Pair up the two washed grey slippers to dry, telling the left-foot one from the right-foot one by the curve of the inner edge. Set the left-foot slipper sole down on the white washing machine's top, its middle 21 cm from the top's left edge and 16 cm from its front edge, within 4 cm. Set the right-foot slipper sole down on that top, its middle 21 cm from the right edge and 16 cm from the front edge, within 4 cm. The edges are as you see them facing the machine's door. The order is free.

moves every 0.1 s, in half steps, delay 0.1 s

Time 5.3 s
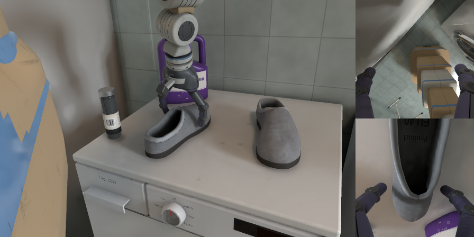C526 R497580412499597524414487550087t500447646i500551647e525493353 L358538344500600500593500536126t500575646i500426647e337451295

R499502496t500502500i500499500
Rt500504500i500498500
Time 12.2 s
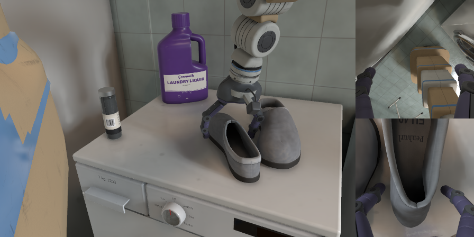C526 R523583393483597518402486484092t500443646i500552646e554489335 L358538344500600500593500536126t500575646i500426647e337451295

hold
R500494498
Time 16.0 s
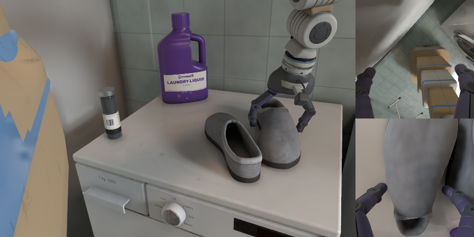C526 R552581398489597522401487508089t500447646i500552647e556487333 L358538344500600500593500536126t500575646i500426647e337451295

Ri500495500
Ri500495500
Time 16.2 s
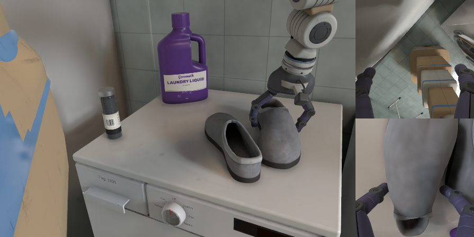C526 R552581398489597522401487508080t500452646i500548646e556487333 L358538344500600500593500536126t500575646i500426647e337451295

Rt500496500i500495500
Ri500495500
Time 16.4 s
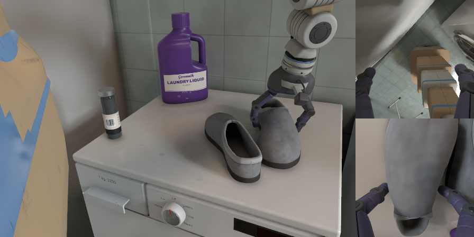C526 R552581398489597522401487508077t500452646i500545646e556487333 L358538344500600500593500536126t500575646i500426647e337451295

Ri500495500
Ri500495500
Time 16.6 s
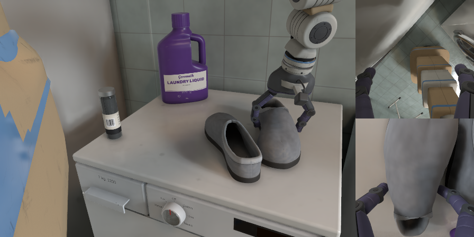C526 R552581398489597522401487508078t500449646i500543646e556487333 L358538344500600500593500536126t500575646i500426647e337451295

Ri500495500
Ri500495500
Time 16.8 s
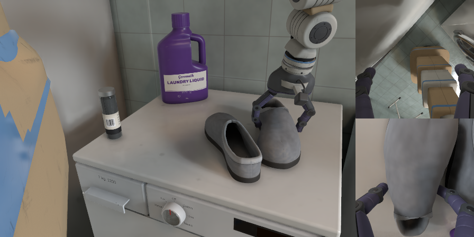C526 R552581398489597522401487508075t500448646i500540646e556487333 L358538344500600500593500536126t500575646i500426647e337451295

Ri500495500
Ri500495500
Rt500504500i500499500
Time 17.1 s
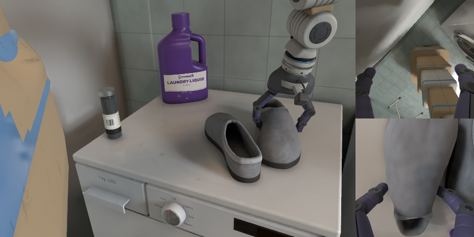C526 R552581398489597522401487508072t500448646i500537647e556487333 L358538344500600500593500536126t500575646i500426647e337451295

Rt500509500i500493499
Rt500515500i500484497
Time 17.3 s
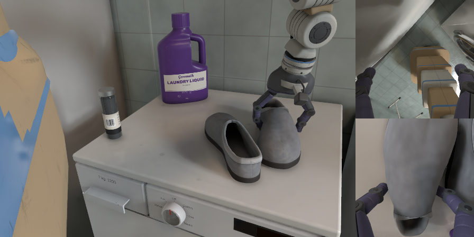C526 R552581398489597522401487508070t500450646i500536647e556487333 L357538344500600500593500536126t500575646i500426647e337451295

Rt500518498i500476494
Rt500517499i500475494
R497494497t500519498i500473493
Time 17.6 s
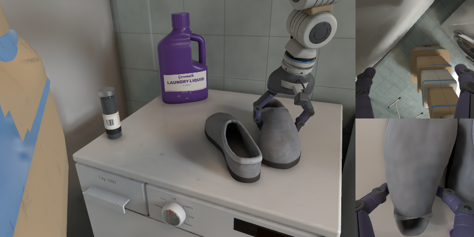C526 R552581398489597522401487508063t500455646i500534646e556488333 L358538344500600500593500536126t500575646i500426647e337451295

R497488497t500519498
R499478496
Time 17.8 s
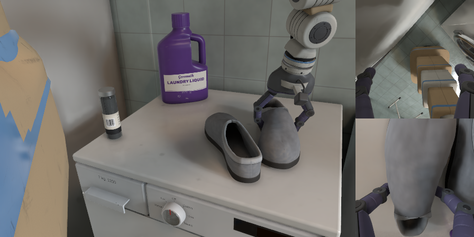C526 R552581398489597522401487508060t500456646i500533646e556487333 L358538344500600500593500536126t500575646i500426647e337451295

R499470496
R498466499
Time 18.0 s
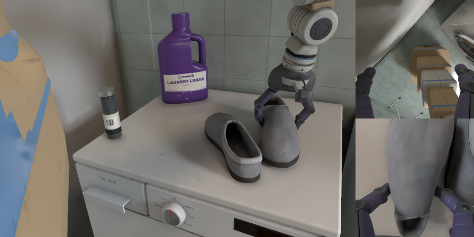C526 R552579397489597522401487508058t500457646i500531646e557487332 L358538344500600500593500536126t500575646i500426647e337451295

R497466497
R497474497
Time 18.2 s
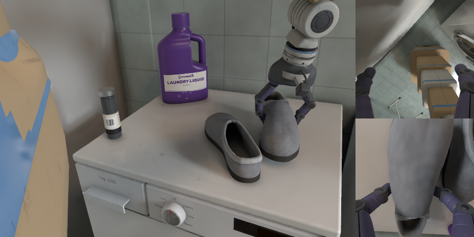C526 R552575398489597522401487508056t500458646i500530646e557486331 L358538344500600500593500536126t500575646i500426647e337451295

hold
hold
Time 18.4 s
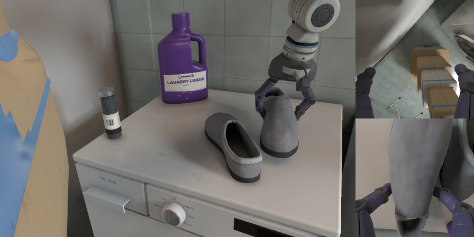C526 R552573398489597522401487508054t500459646i500529646e558485331 L358538344500600500593500536126t500575646i500426647e337451295

hold
Rt500519496i500477493
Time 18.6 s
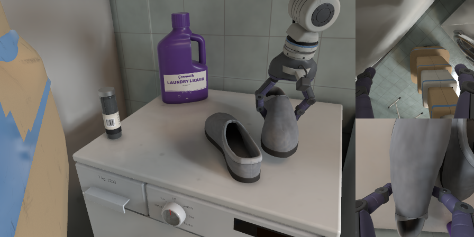C526 R552573398489597522401487508052t500459646i500528646e558485331 L358538344500600500593500536126t500575646i500426647e337451295

R499488496
R499476496
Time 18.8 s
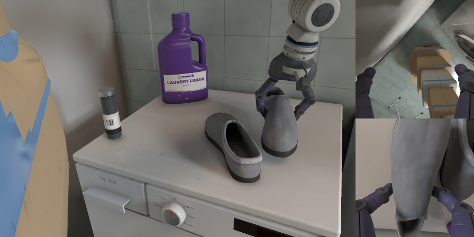C526 R552573398489597522401487508050t500461646i500527645e558485331 L358538344500600500593500536126t500575646i500426647e337451295

R491458498
R481438498
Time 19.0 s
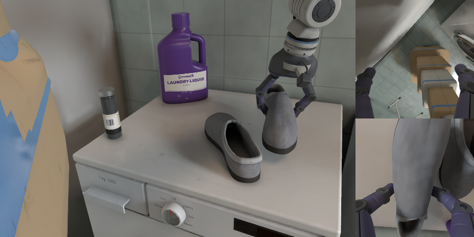C526 R552571398489597522401487508048t500462645i500526645e558484331 L358538344500600500593500536126t500575646i500426647e337451295

R459432499500502500500
R431436502
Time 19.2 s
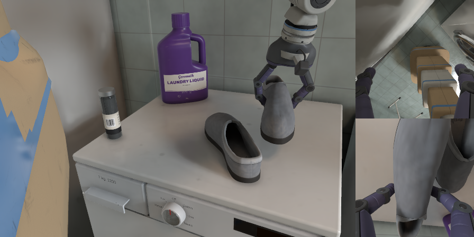C526 R550564398489597522401487508046t500463645i500525645e559482330 L358538344500600500593500536126t500575646i500426647e337451295

R410452503498502500500
R399470505
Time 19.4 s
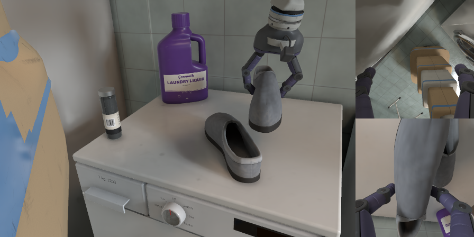C526 R541558398489597523401487509044t500463645i500524645e559481330 L358538343500600500593500536126t500575646i500426647e337451295

R397486506500502502500t500518497i500477493e470496540
R394494504500504502500
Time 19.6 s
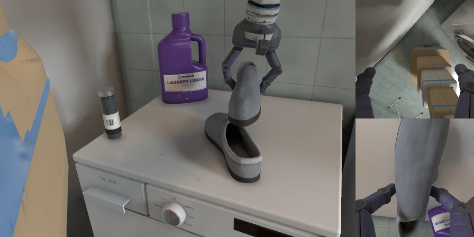C526 R531556399489597522401487510043t500464645i500524645e556480333 L357538344500600500593500536126t500575646i500426647e337451295

R392496503
R392500505500502500500
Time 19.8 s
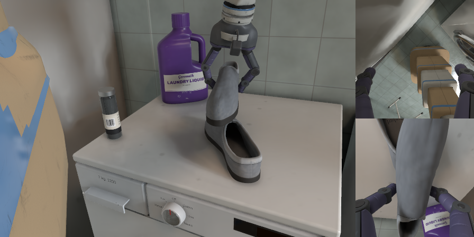C526 R519556400489597522402486511041t500465645i500523646e553480337 L358538344500600500593500536126t500575646i500426647e337451296

R395510506500502500500
R402530504
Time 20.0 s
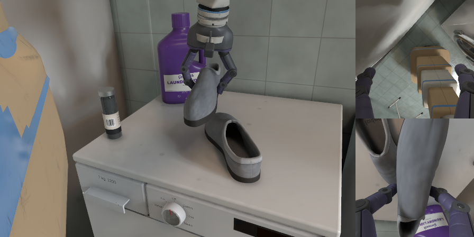C526 R508557401490597522402487512040t500466645i500522646e548481342 L358538344500600500593500536126t500575646i500426647e337451296

R418548501500502502500
R442560499
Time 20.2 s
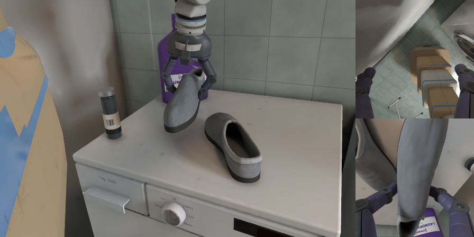C526 R498561401490597522402487513038t500466646i500522646e542483346 L357538344500600500593500536126t500575646i500426647e337451296

R467564500e469530516
R487562499e479524509
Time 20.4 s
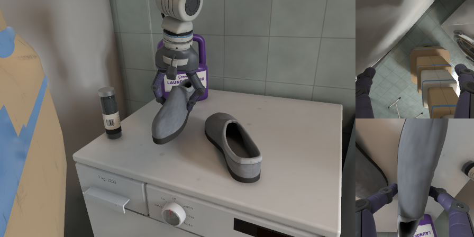C526 R492568402489597522402486513038t500467646i500521646e537486349 L357538344500600500593500536126t500575646i500426647e337451296

R497552497t500517496i500478492
R501542496
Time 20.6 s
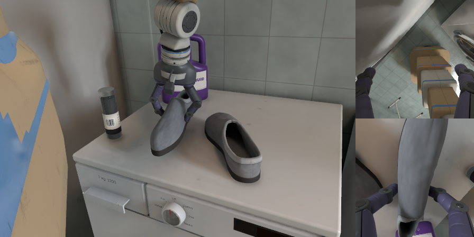C526 R492575402489597522402486513037t500467646i500520646e535489350 L358538344500600500593500536126t500575646i500426647e337451295

R501530496
R499514496
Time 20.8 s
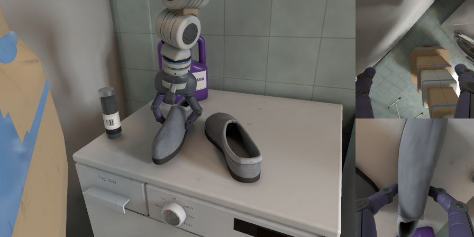C526 R492580402489597522402486513036t500468646i500520645e534491350 L358538344500600500593500536126t500575646i500426647e337451295

R500504498
hold
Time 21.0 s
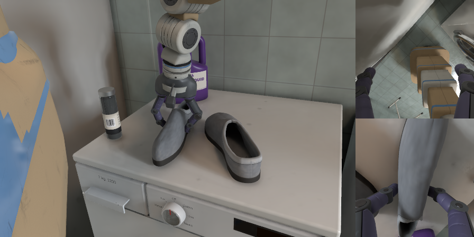C526 R492581402489597523402486513035t500468646i500519645e534492350 L358538344500600500593500536126t500575646i500426647e337451295

hold
hold
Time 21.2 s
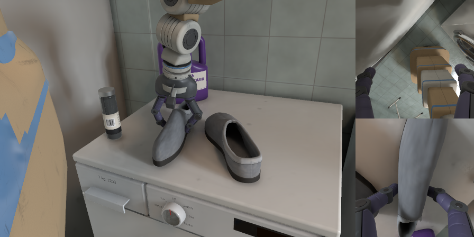C526 R492581402489597523402486513034t500468646i500519645e534492350 L358538343500600500593500536126t500575646i500426647e337451295

R500496498500500500500
hold
